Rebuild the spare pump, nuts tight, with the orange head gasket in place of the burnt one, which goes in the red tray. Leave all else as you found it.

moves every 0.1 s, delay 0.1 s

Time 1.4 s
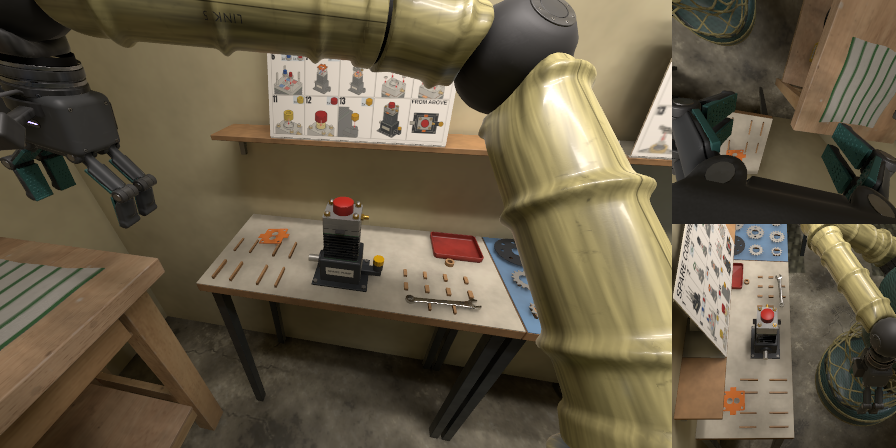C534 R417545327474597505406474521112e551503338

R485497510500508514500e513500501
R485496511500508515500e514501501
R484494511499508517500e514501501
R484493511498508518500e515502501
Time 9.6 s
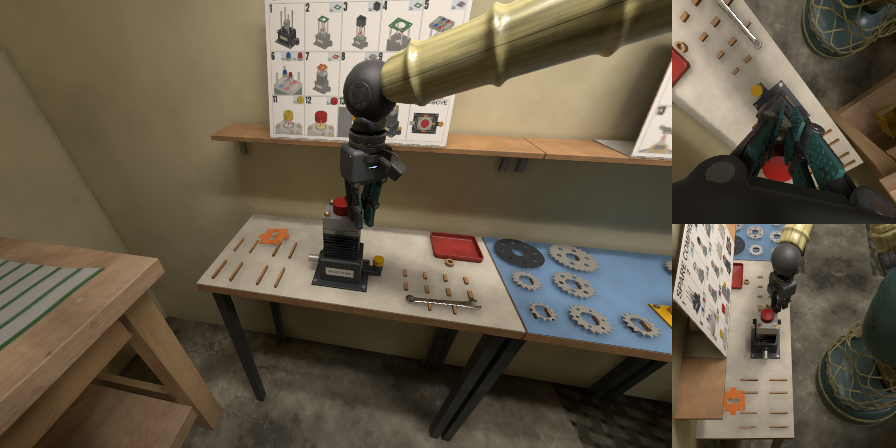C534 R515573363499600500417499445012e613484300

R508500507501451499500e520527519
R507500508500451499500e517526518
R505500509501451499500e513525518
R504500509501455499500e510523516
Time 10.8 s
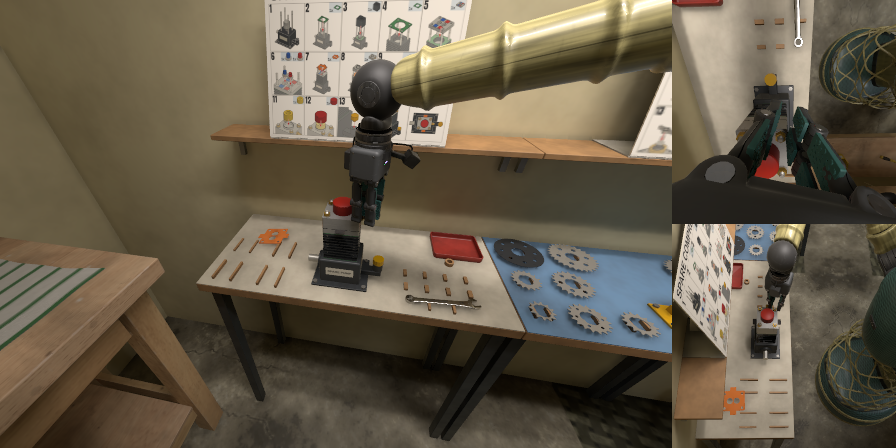C534 R516573364500600500436500423019e615485301

R491500496500551500500e472471481
R490500497500551500500e469471480
R490499498500550500500e466472481
R491499499500547501500e466475482
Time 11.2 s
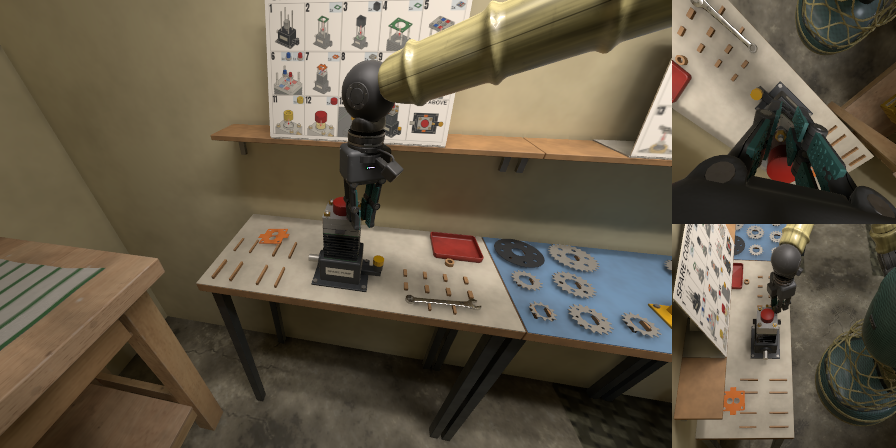C534 R513573362500600500401500489019e601473293

R494500500500529501500e478485488
R499500500500506500482e495497497
R505500500500480500500
R508500500500460500500e531522517
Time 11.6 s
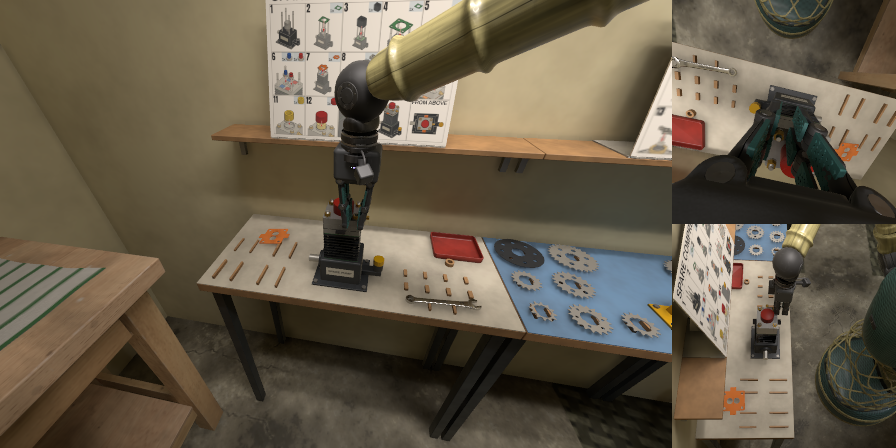C534 R511573362500600500402500519014e598471291

R510500502500450500500e536529521
R510500503500449499500e534530521
R509500505501449499500e530529520
R509500506501449499500e526528519
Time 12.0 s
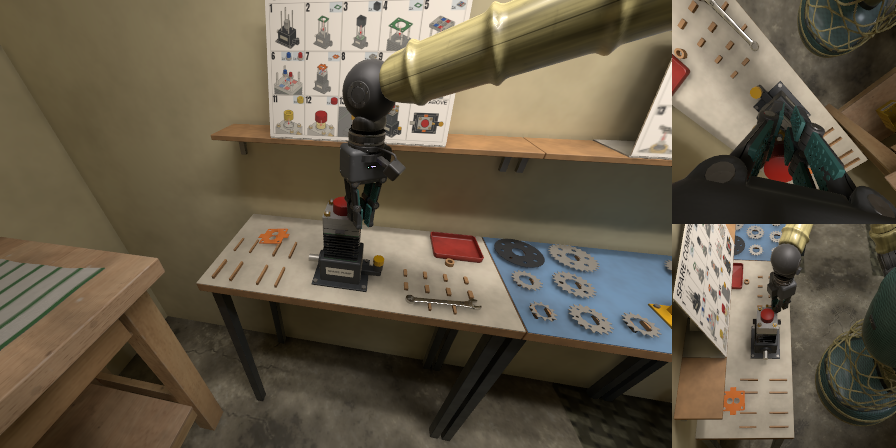C534 R515573363500600500415500448012e613483300

R508500508501449499500e522528519
R507500509500450499500e518527518
R505500510501450499500e514526518
R504500510501453499500e511524516
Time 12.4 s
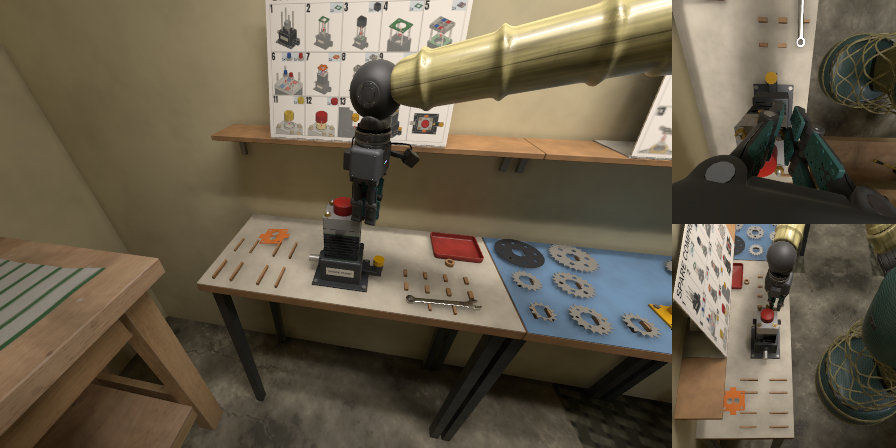C534 R517573366500600500475500403012e621496308

R503500507501471499500
R503500503501494500510
R502500498501520500506
R501500494500541499500e492479485
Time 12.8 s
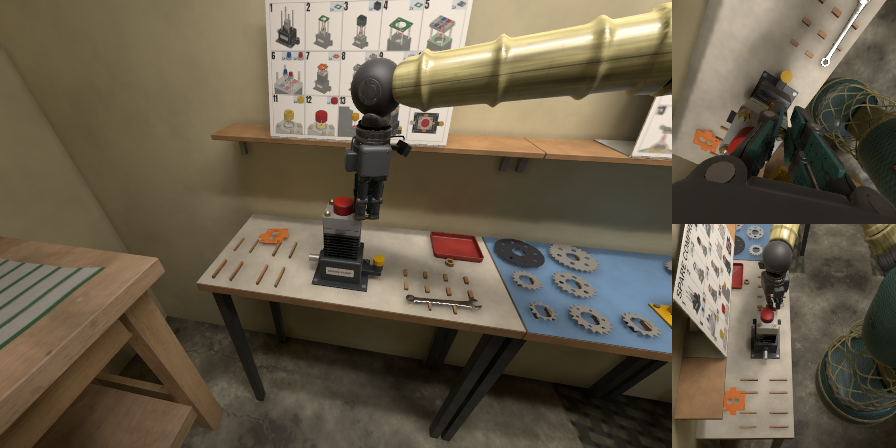C534 R517573368499600500505500400018e622497309

R497499490500550499500e487474482
R494499491500551500500e484472481
R493499492500551500500e480471481
R493500493500551500500e476471481
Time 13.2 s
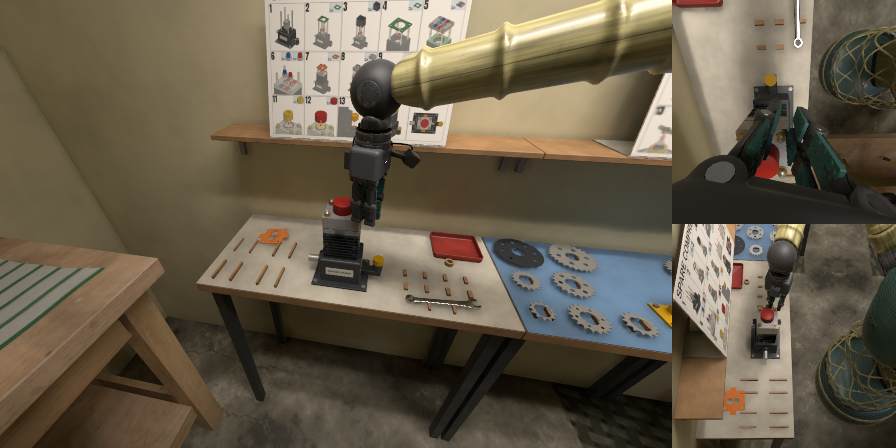C534 R516573364500600500436500423019e615486302

R491500495500551500500e473471481
R490499497499551501500e469471481
R490499499499550501500e466472480
R491499500500547500500e466475481
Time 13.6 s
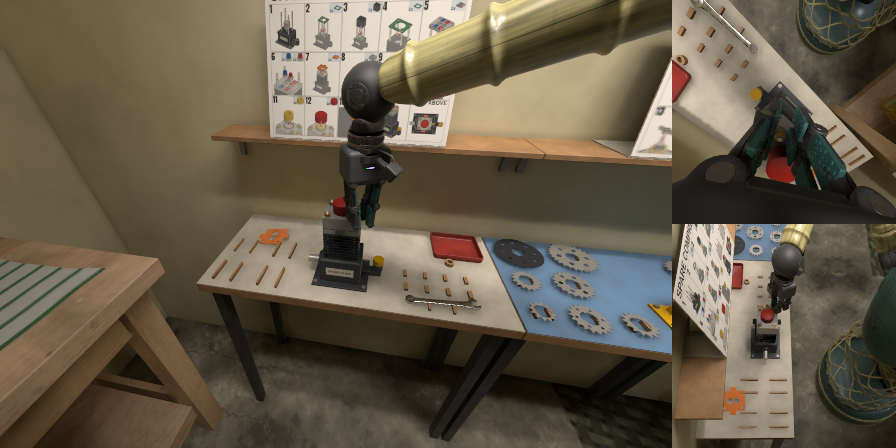C534 R513573362500600500401500489019e602474293

R494500500500529500500
R499500500500507500482
R505500500500480500500
R508500500500459500500e531522516
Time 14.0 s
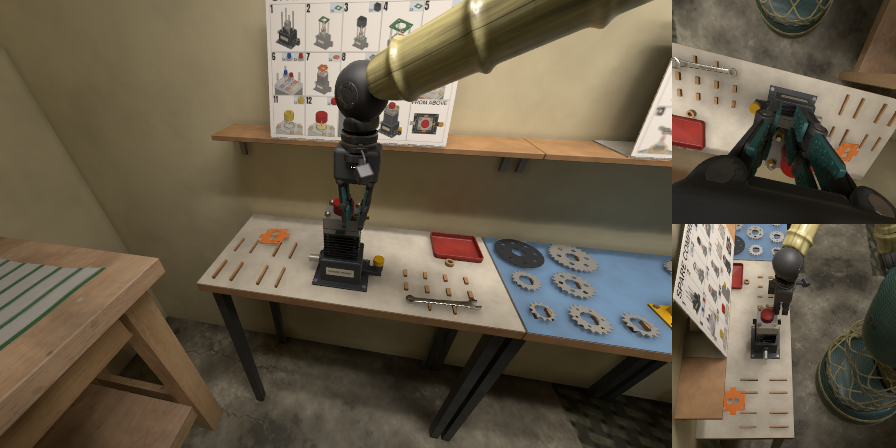C534 R511573362500600500402500519014e599471291

R510500501500450500500e537528520
R510500503501449500500e534530521
R509500505501449499500e530530520
R509500506500449499500e525530520
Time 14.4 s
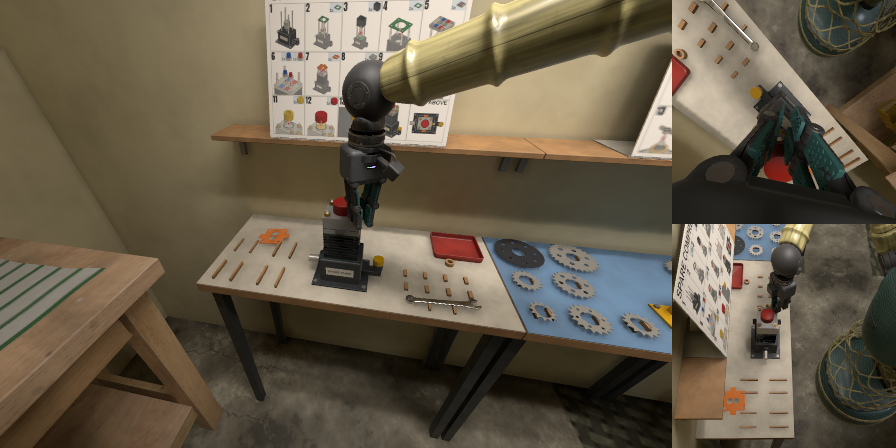C534 R515573363500600500414500448012e613484300

R508500508500449499500e522529519
R507500509501449499500e518527518
R505500510501449499500e514526518
R504500510501453499500e511523516
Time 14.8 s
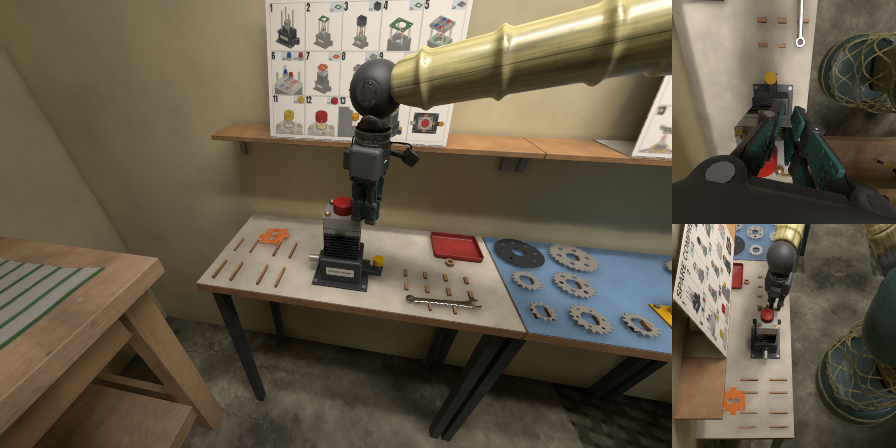C534 R517573366500600500475500403012e621496308

R503500507501471500500e507514510
R503500503501490500500
hold
hold
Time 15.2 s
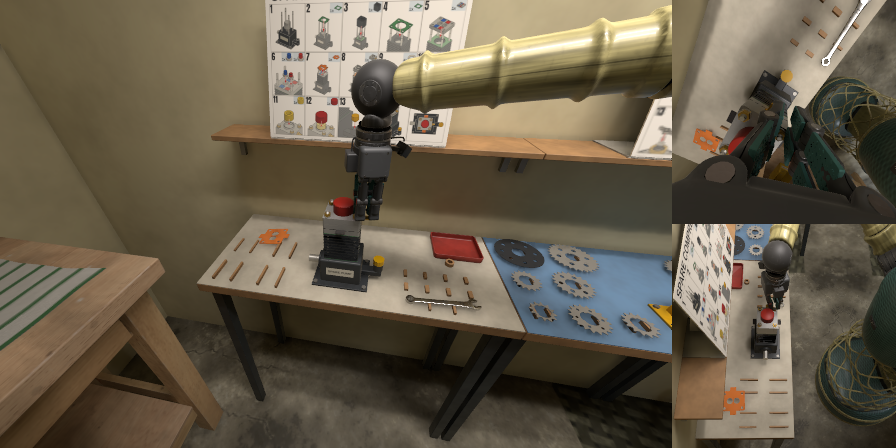C534 R517573368499600500510500401012e623500311

hold
R502500500500504499510
R502500497500521499507
R500500493500540499500e491480485
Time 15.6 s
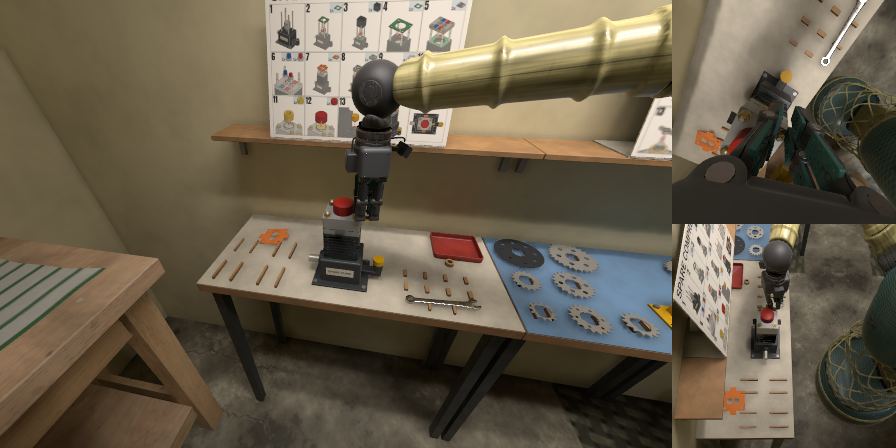C534 R517573367499600500497500400020e622498309

R496498490500549500500e487475482
R494499491500551500500e484473481
R494500492500551500500e480472482
R493500493499551500500e477472481
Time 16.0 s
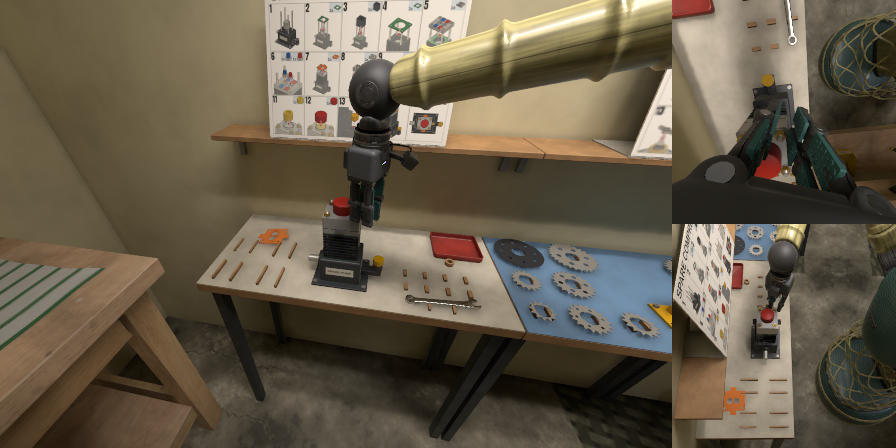C534 R516573364500600501429500429019e615486302

R491499494499550500500e473471481
R490499496500550500500e470472481
R490500499500551500500e467472480
R491500500500547501500e467475481
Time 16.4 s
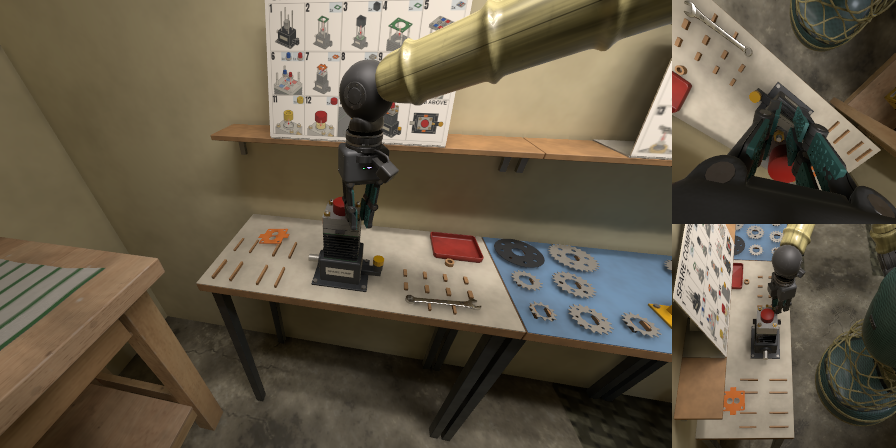C534 R512573362500600500400500498020e602474293

R494499500500529501500e479484488
R499499500500507500481e495496497
R505500500500480500500
R508500500500459500500e531523516
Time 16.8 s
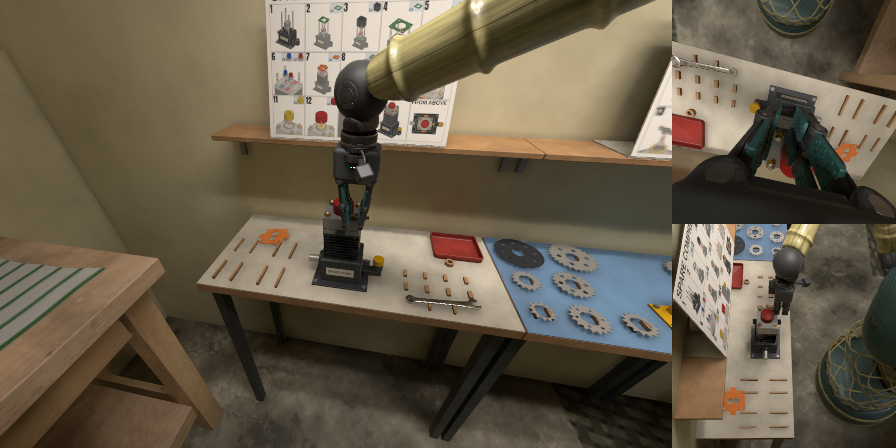C534 R511573362500600500401500512013e599472292

R509500501500450500500e536528521
R509500503501449499500e533529521
R509500505501449499500e529529520
R508500506500449500500e525530519
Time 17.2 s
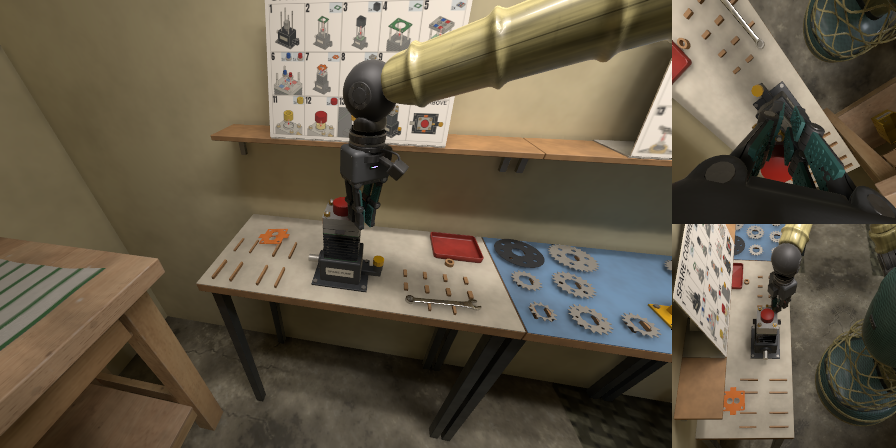C534 R515573363500600501420500440012e613484300

R506500508500449500500e521529519
R505500508501450499500e517527519
R503500509501450499500e514526519
R502500509501453499500e510523517
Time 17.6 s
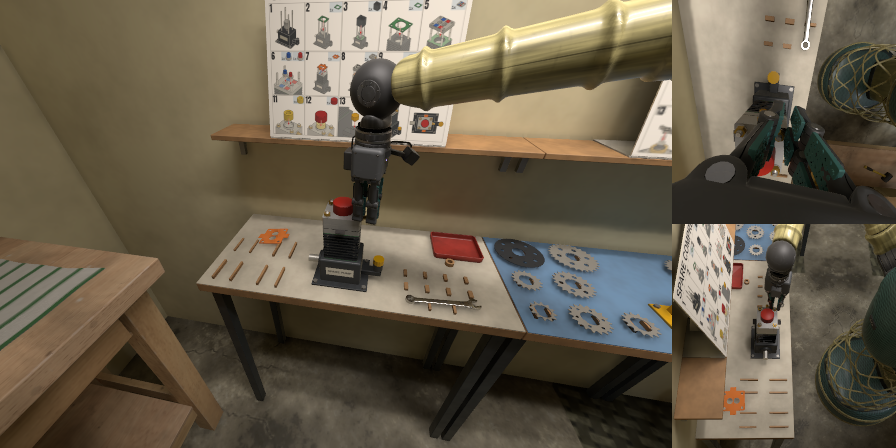C534 R517573366500600500484500401012e621496309

R501500506501471500500
R501500502501493500510
R501500497501520500507
R500500492500541500500e492480485
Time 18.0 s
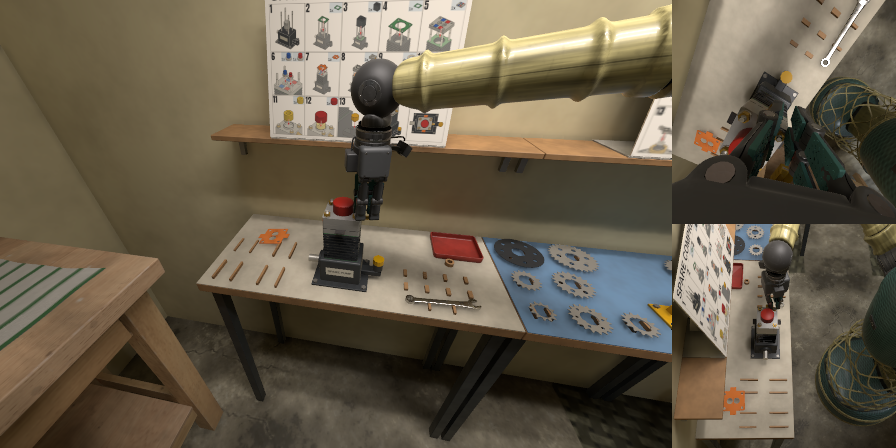C534 R517573367500600500497500400022e622498310

R496499490500549500500e488476483
R494499491500551500500e484473482
R494500492499551500500e480472481
R493500493499551500500e478472481
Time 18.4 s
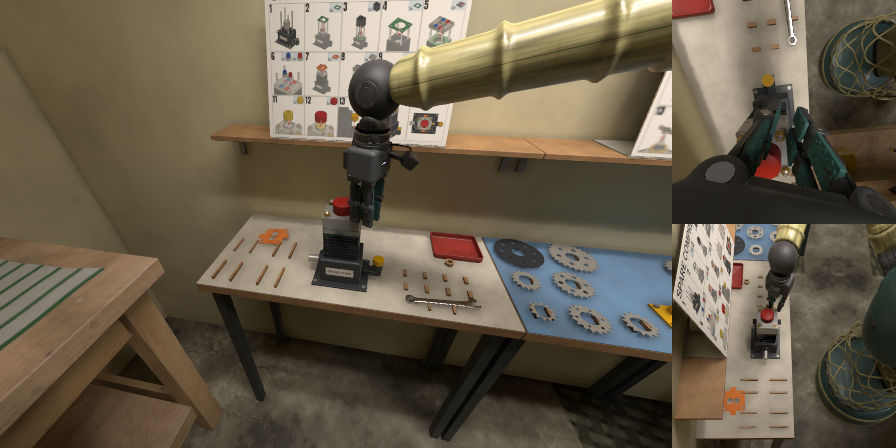C534 R516573364500600500429500429019e615487302

R491500495500550500500e474472481
R490499497500550500500e470471480
R490499498500551501500e468472480
R491499500500547501500e468474482
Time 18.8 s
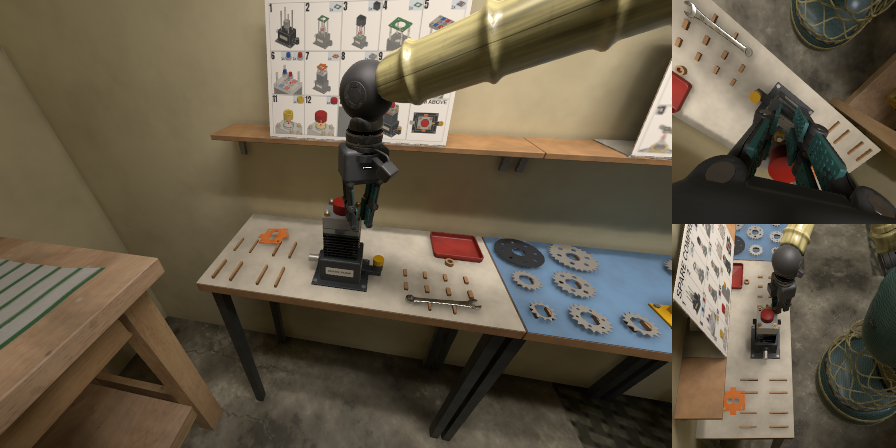C534 R512573362500600500400500498019e603474294

R494500500500529500500e479484489
R498500500500507500481
R505500500500480500500
R509500500500459500500e531522516
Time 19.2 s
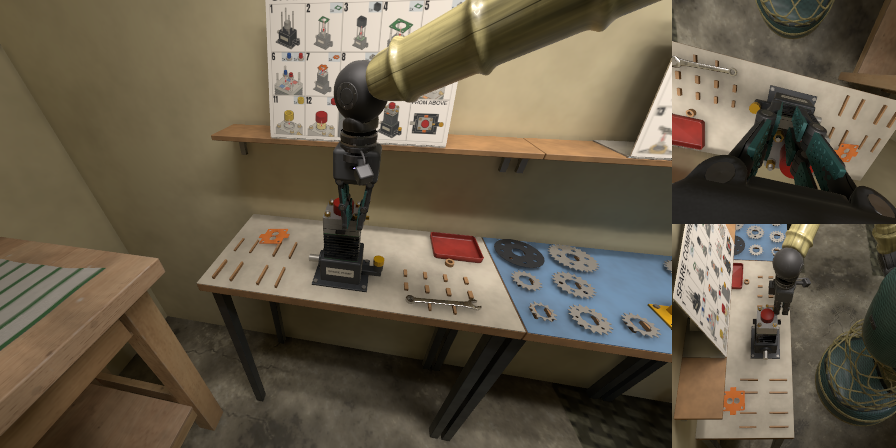C534 R511573362500600500401500512013e600472292

R509500502500450500500e535529520
R509500503501449500500e533530520
R509500505501449500500e529530520
R508499506500448499500e525529520
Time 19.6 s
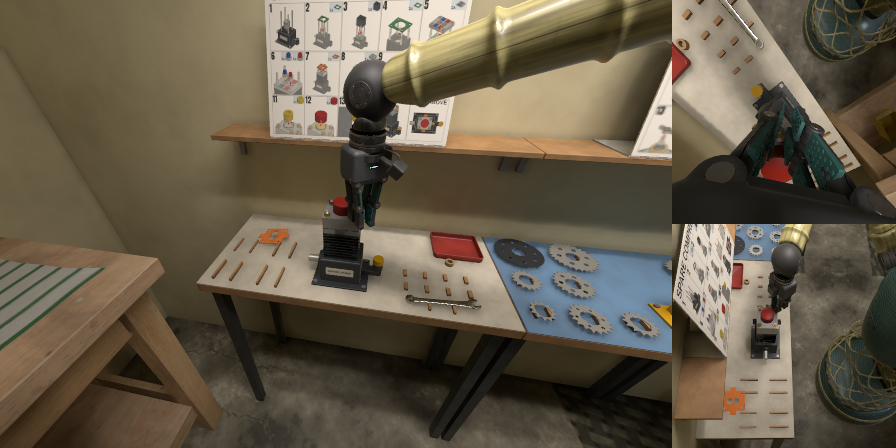C534 R515573363500600500419500441012e614484300

R506499508501448499500e520529520
R505500509501449500500e517528519
R503500510501449500500e514526518
R502500509501453499500e510523516
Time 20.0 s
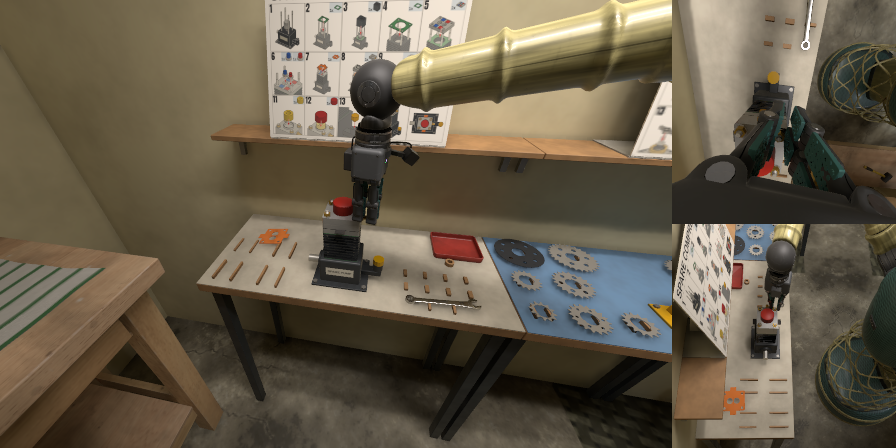C534 R517573366500600500484500401012e621497309

R501500506501471499500
R501500502501493500510
R501500497501520500507
R500500493500541500500e493480485
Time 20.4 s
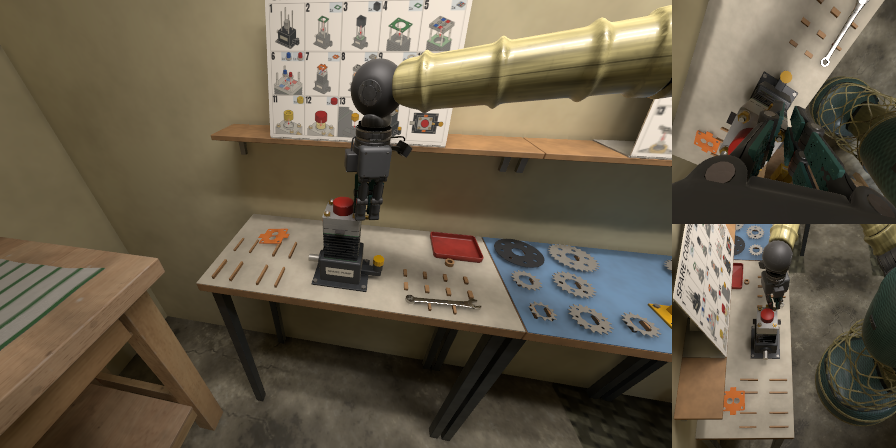C534 R517573367500600500497500400019e622498310

R496499490500549500500e489476483
R495499491500551500500e485474482
R494500492500551500500e481472481
R493499493500551500500e478471481
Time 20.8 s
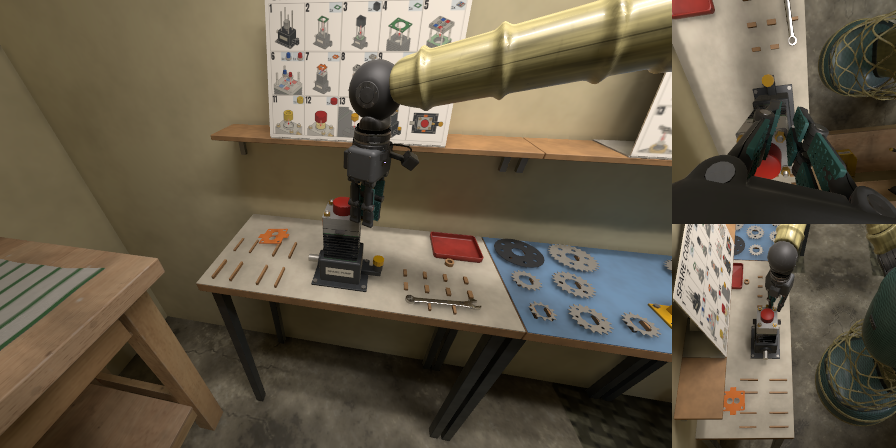C534 R516573364500600500429500429019e616487302

R491499494499550500500e474471482
R490499496499550501500e471472481
R490500499500551501500e468473481
R491500500500547500500e467475482
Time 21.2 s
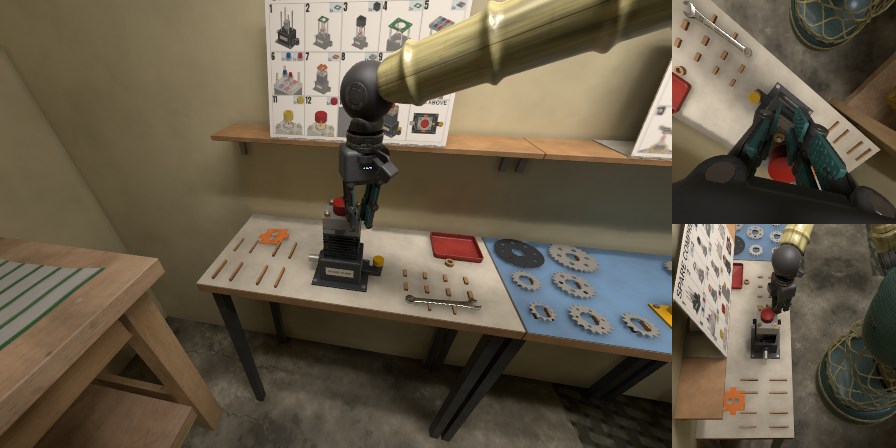C534 R512573362500600500400500499019e603475294

R494499500500529500500e479485489
R498499500500507500481
R505500500500480500500
R509500500500459500500e530522516
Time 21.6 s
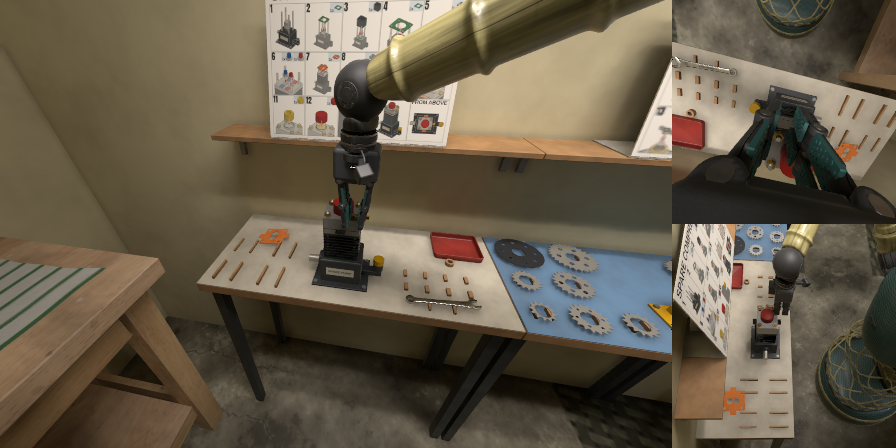C534 R511573362500600500401500512014e600473293

R509500501501450500500e535529520
R509500503501449500500e532530520
R509500505500449499500e528530520
R508500506500449499500e524529520
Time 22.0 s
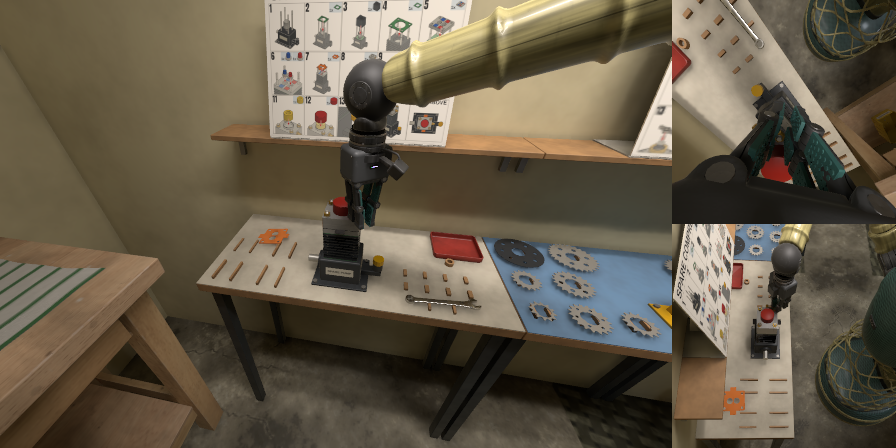C534 R515573363500600500420500440012e614485301

R506500508500450500500e520528519
R505500509501449500500e517527519
R503500509501449499500e514526518
R502500509501453499500e510523516
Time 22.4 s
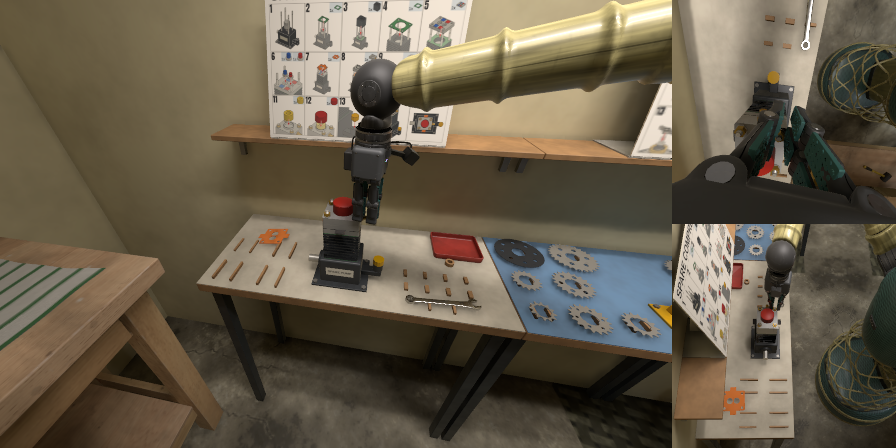C534 R517573366500600500485500401012e622497309

R501500506501471500500
hold
hold
hold
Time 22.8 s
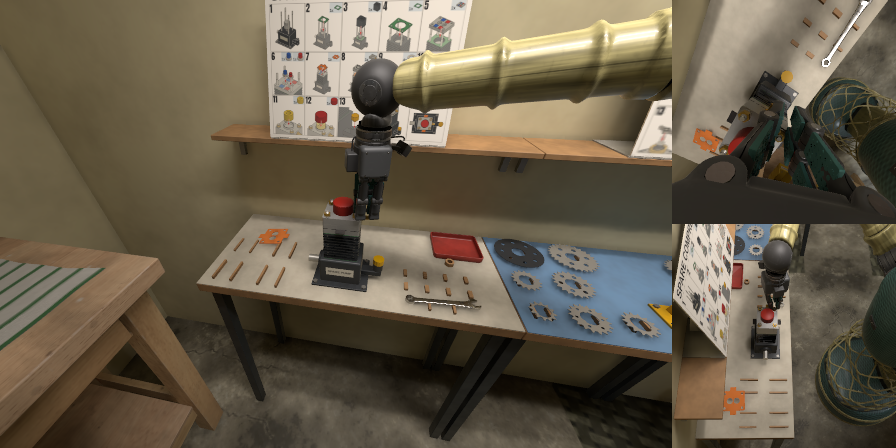C534 R517573368499600500511500401012e623501312

hold
R501500499500504499510
R500500496500522499507
R499500492500541500500e492480486
R496499490500550500500e489477484
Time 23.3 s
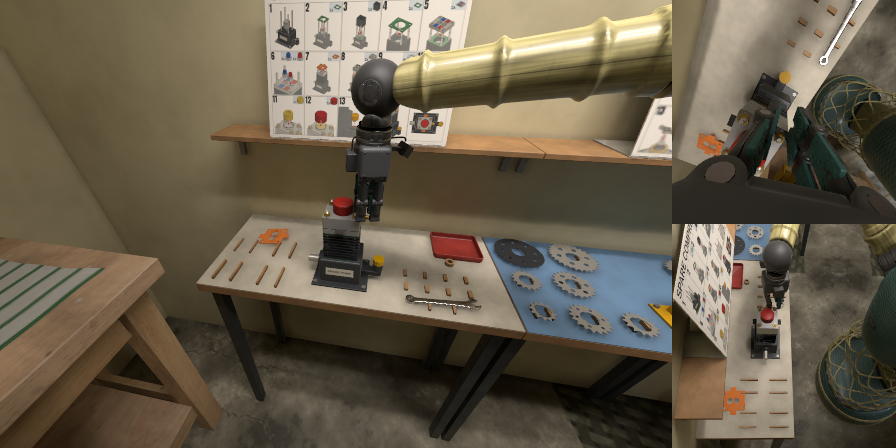C534 R517573367500600500489500401019e621496308

R495500491500551500500e485474482
R494500493500550500500e481472481
R493499493500551500500e478472481
R491499494499551501500e475471481
